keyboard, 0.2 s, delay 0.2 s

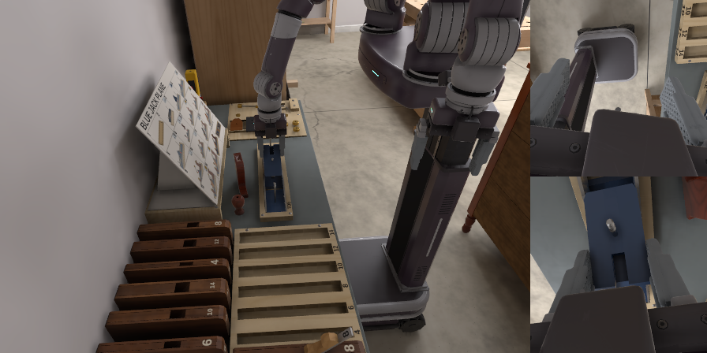R -7 608 898, 1 100 1, -100 1 -4, 54. L 320 393 519, 0 100 1, -97 0 22, 94. Base. Camera 716, -3 62 79, 100 5 0

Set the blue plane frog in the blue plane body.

R> f5 w1 x10
